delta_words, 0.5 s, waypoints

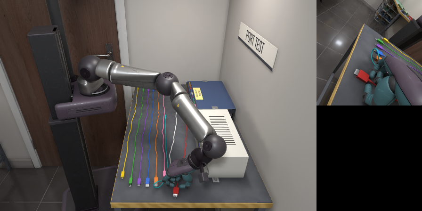R 61 715 578, 0 100 0, -98 0 20, 7, tips 18 32 106, 18 63 107, 6 44 75, -10 41 66, -21 39 60. Base. Camera 710, -1 52 85, 100 1 0

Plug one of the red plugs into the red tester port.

R right 0 tipaway 0 close 7t499505500i501493501m500500500r500500500l500500500 B500500500
